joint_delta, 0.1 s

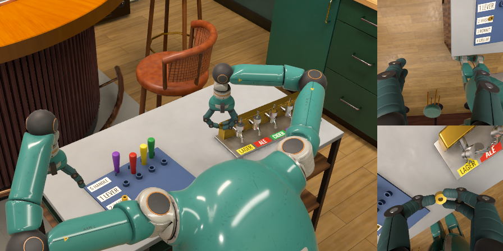R joints 108 77 -75 109 -79 91 -5, 476 -249 143, -2 -4 -100, -49 -87 5, 11, tips 0 -16 129, 12 13 131, -12 11 131. L joints 133 124 -75 123 -58 115 -56, 276 421 307, -1 -1 -100, 0 -100 1, 126, tips 0 75 145, 12 -74 147, -12 -74 147. Torso joints 414. Base. Camera -745 634 1335, 67 -41 -62, -50 -87 4

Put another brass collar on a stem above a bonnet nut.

R494545505457504520413489t500504498i500495498m500497498 L499500498501499499500500
